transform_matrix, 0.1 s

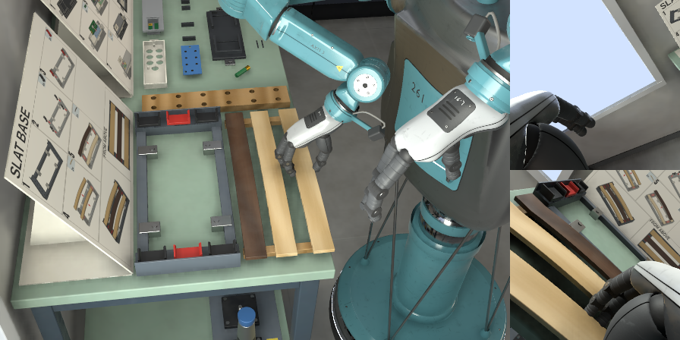R 364 -86 35, 0 0 -100, 94 -35 0, 31, tips 15 23 124, 23 69 125, 4 70 125. L 469 289 397, 0 0 -100, -100 0 0, 96, tips 15 12 123, 21 -106 124, 4 -106 125. Base. Camera 876 658 961, -33 -61 -72, -89 46 2
right matrix: 0.352 0.936 -0.003 0.364 0.936 -0.352 -0.002 -0.086 -0.003 -0.002 -1.000 0.035; gripper: 0.031; thumb: 0.015 0.023 0.124; index: 0.023 0.069 0.125; middle: 0.004 0.070 0.125
left matrix: -0.001 -1.000 0.001 0.469 -1.000 0.001 -0.002 0.289 0.002 -0.001 -1.000 0.397; gripper: 0.096; thumb: 0.015 0.012 0.123; index: 0.021 -0.106 0.124; middle: 0.004 -0.106 0.125
base: 0.000 0.000 0.000

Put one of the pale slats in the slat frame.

right matrix: 0.352 0.936 -0.002 0.364 0.936 -0.352 -0.002 -0.086 -0.003 -0.002 -1.000 0.046; gripper: 0.017; thumb: 0.020 0.064 0.107; index: 0.020 0.040 0.115; middle: 0.004 0.054 0.119
left matrix: -0.001 -1.000 0.001 0.468 -1.000 0.001 -0.002 0.289 0.002 -0.001 -1.000 0.397
